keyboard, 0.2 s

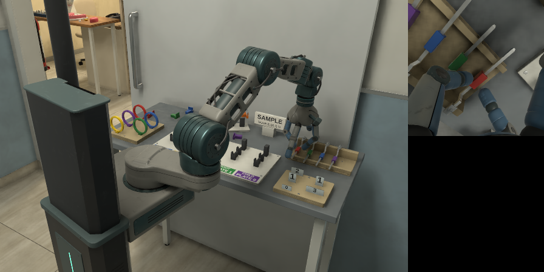R 355 640 1199, 0 100 0, -86 0 51, 19, tips 0 -20 157, 124 0 138, 0 19 157, -124 0 138. Base. Camera 682, 0 45 89, 100 -1 0

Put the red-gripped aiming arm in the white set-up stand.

> f9
